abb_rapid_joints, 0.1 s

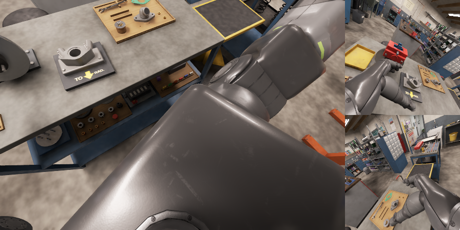R joints 26 120 22 138 75 -100 159, 356 -408 423, 85 -11 -52, -12 -99 1, 96, tips 15 -12 123, 21 106 124, 4 106 125, -13 107 122, -28 104 102. L joints 47 19 2 107 67 -87 58, 531 132 267, -4 -93 -37, -100 1 9, 96, tips 15 12 123, 21 -106 124, 4 -106 125, -13 -107 122, -28 -104 102. Torso joints 232. Base. Head -52 66. Camera 73 -50 493, 16 -32 -93, -78 -62 7
T_ROB_R: MoveAbsJ [26.0,119.6,22.4,138.0,75.4,-100.3,159.1], vmax, fine, tool0;
T_ROB_R: g_MoveTo 96.0;
T_ROB_R: Set_thumb [14.9,-12.0,123.1];
T_ROB_R: Set_index [21.1,105.6,124.2];
T_ROB_R: Set_middle [3.9,106.3,125.3];
T_ROB_R: Set_ring [-12.6,106.7,121.6];
T_ROB_R: Set_little [-28.2,104.3,102.2];
T_ROB_L: MoveAbsJ [46.8,19.5,2.3,106.5,67.5,-87.1,57.8], vmax, fine, tool0;
T_ROB_L: g_MoveTo 96.0;
T_ROB_L: Set_thumb [15.0,12.0,123.1];
T_ROB_L: Set_index [21.1,-105.6,124.2];
T_ROB_L: Set_middle [4.0,-106.2,125.3];
T_ROB_L: Set_ring [-12.6,-106.9,121.5];
T_ROB_L: Set_little [-28.2,-104.4,102.2];
Set_torso [232.4];
Set_base [0.0,0.0,0.0];
Set_head [-51.5,65.9];

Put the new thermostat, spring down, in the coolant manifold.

T_ROB_R: MoveAbsJ [25.9,119.7,22.5,138.0,75.4,-100.3,159.1], vmax, fine, tool0;
T_ROB_L: MoveAbsJ [46.8,19.5,2.4,106.5,67.5,-87.1,57.7], vmax, fine, tool0;
Set_base [-2.8,-48.8,2.8];
